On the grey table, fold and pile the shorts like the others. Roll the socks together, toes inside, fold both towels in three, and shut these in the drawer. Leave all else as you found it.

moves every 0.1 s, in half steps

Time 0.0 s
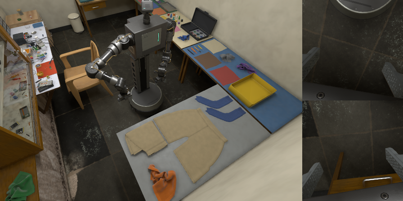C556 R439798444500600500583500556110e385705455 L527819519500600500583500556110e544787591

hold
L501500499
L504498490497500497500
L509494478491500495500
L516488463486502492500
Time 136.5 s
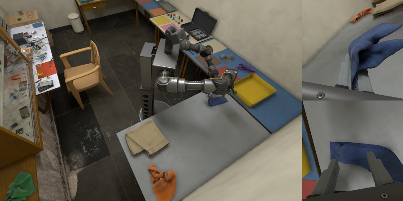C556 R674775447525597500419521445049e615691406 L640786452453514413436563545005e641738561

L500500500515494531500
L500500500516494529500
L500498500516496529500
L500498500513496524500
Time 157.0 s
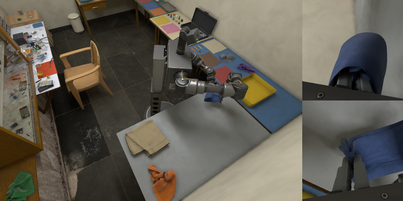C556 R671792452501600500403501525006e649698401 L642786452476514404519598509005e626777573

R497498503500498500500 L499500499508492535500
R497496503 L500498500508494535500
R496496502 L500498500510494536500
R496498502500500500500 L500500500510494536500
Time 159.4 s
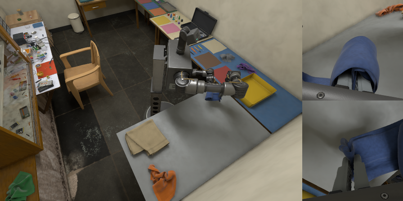C556 R668789454499600499402499519006e649696402 L643787452481514403416550523005e604793544

hold
hold
hold
R503498500
R501492499500502497500e499486501
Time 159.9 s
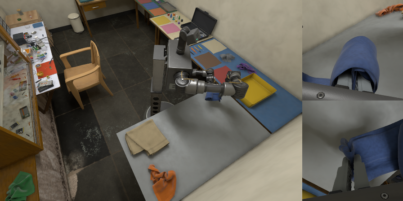C556 R668789454499600500402499519006e649696402 L643787452481514403416550523005e604793544

R500486500498502496500
R497478500500500494500
R493474502498500493500
R493470502498500493500
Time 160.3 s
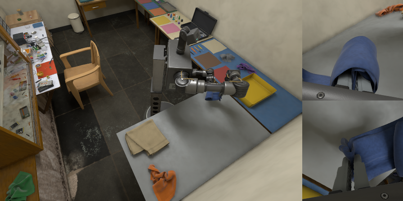C556 R667786454502600500402502519006e649692402 L643787452481514403416550523005e604793544

R492470503498500493500
R490472502498500493500
R487474502498500493500e493466502
R486474503498502493500e492456506
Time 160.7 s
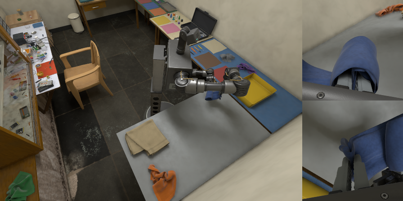C556 R665780455507600499402507518006e648687402 L642787452481514403416550523005e604793544

R482474505500502492500e492460509
R479476505500500492500e493470504
R477478504498500493500
R479482502498500493500
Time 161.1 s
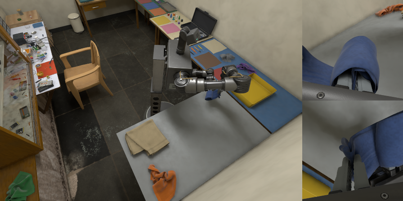C556 R661776456512599498402512518006e646681403 L642787452481514403416550523005e604793544

R479484505498500490500
R476488505498500490500
R475488506497500489500
R473490505497500489500e495470528
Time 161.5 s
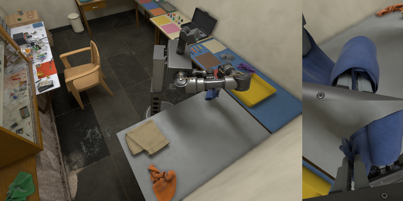C556 R656773457518598497403519518006e646678405 L642787452481514403416550523005e604793544

R473492505498500487500e491460538
R472496507497500486500e494466541
R472498507497500486500e498480542
R475500506498500484500e499490551
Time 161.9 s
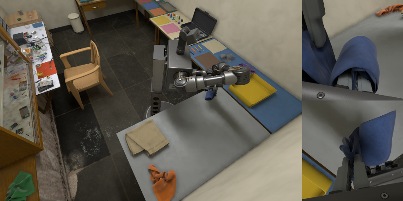C556 R651772458528596495406528517006e645672413 L642787452481514403416550523005e604793544

R476502505497500483500e496480562
R476506505495500482500e493478581
R476508505495502482500e490482592
R477512504495502479500e489494605
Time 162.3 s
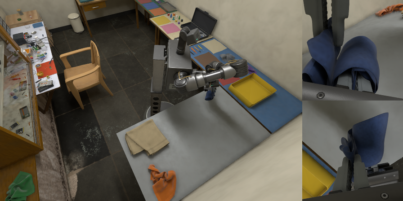C556 R646773459539592493410540517006e643668428 L642787452481514403416550523005e604793544

R480512503495500476500e483498621
R486512503495498479500e475500617
R489508503497500486500e473500593
R493504502498500493500e482500552
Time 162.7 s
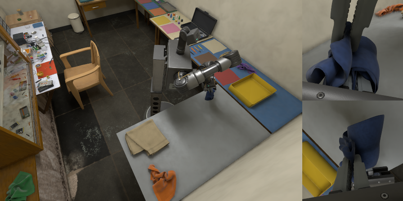C556 R643776459552585490416552516006e639668449 L642787452481514403417550523005e604793544

R496502499500500497500
hold
hold
R499500501
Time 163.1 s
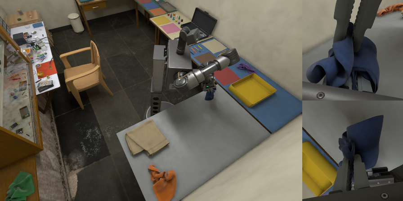C556 R643776459553584490417554516006e638668452 L642787451481514403417550523005e604794544

L503498500500500497500
L506498500498500490500
L510498498497502483500e515494519
R500502500500500503500 L513498498495504476500e524490530
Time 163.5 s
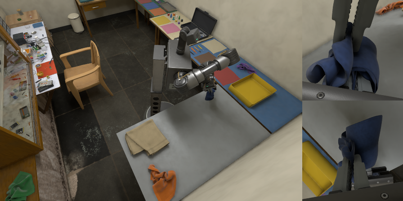C556 R643776459553584490417554516006e638668452 L643787452482514403419554523005e605793545

R500504500 L517498499495504470500e531486534
R500506500502500504500 L518498498492504468500e529486533
R499506501 L518498498493504466500e531486532
R499506501502500504500 L517498497493504466500e528486526
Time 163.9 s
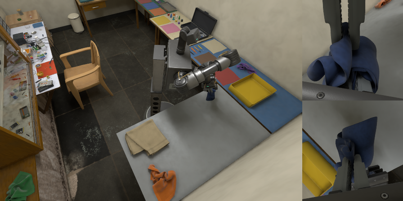C556 R643776459552585490417553516007e639668450 L646787451482514403434572523005e610791552

R499506501 L517496497493504466500
R499506501 L518498498492504468500
R500508500500498506500 L517498497492506468500
R500508500 L517498497493506466500
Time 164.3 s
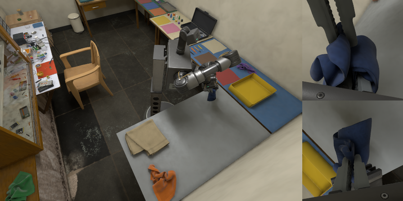C556 R644777459551585490416552516007e640669448 L648787451482514403453586521005e614789554

R500510500 L517496497493504466500
R500510500 L518496498493504466500
R499510501 L518496498495504468500
R500512500500500506500 L517496497495504468500
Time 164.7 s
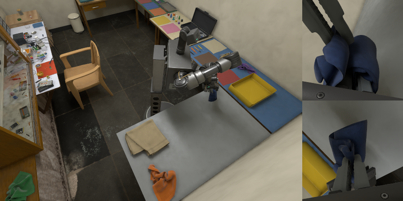C556 R645778459551586491416552516007e641670447 L651787450482514403475595518005e617787555

R501512499 L517496497493504466500
R501512499 L518496495493504466500
R503512500 L518494495493506466500
R503512500500500506500 L520494497493506466500
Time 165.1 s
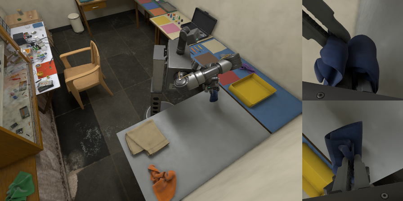C556 R646780458550586490415551516007e642672445 L654787449482514403498599515005e619785555

R506512500 L520494497492504468500
R504514498 L520494497492504468500
R504514498 L518496495493504466500
R506512500502498504500 L520494497493504466500
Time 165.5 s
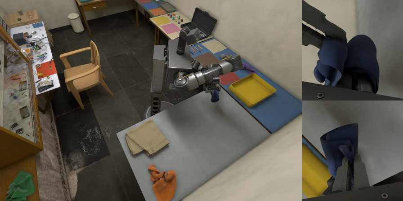C556 R648782458549587490415550516007e643674442 L656787449482514403518598510005e623783556

R507512498 L518494498493504466500
R507514498502500507500 L520494497493504466500
R507514498 L520494497493504466500
R508512497 L520494497493506466500
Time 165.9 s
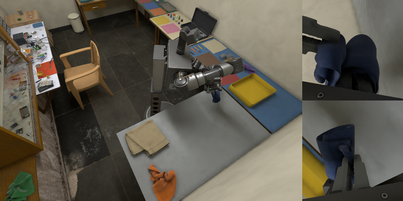C556 R651783458548587491414549517007e645675438 L660787448482514403543590505005e626781556

R507512498 L517494497495504470500
R506512500 L514494497495504476500
L510494498497502483500
R499506499500498506500
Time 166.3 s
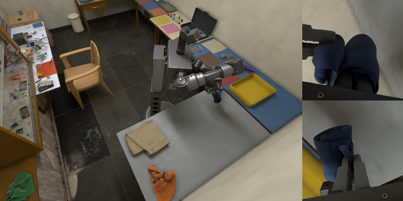C556 R652784458548587491414549517007e646676436 L662787448481514403558582501005e628778556

hold
hold
hold
hold
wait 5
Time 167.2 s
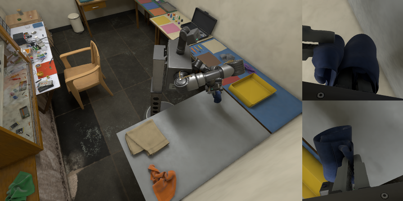C556 R652784457547588491414548516007e646676435 L662787448482514403558581501005e628778556

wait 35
R490504502500500506531
R483504503
R475508504500500508500
R470510505500500508500
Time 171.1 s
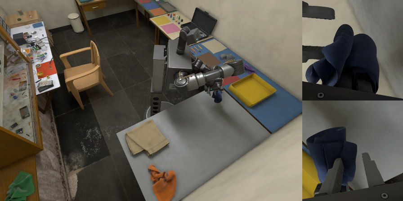C556 R650785458545589491413546516034e646677435 L662786448482514403558581500005e628778556

R466508507502500510500 L500500500
R466502507503500511500
R476490505502500513500
R486480503502500513500
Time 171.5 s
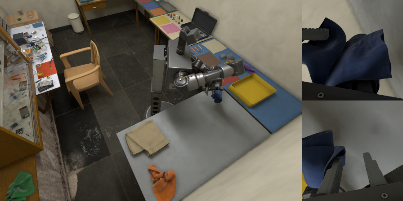C556 R643786459538592492409538517038e646677435 L662786448482514403558581500005e629778556

R493468502503500511500
R494462500503500511500e487458461
R497464500503500511500
R497468500502500510500
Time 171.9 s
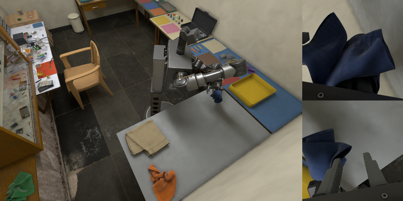C556 R642779459530595494407531518038e644669427 L662786448482514403558581500005e629778556

R501474499502500510500
R510476495502500510500
R514480494503500511500
R517480491503500511500
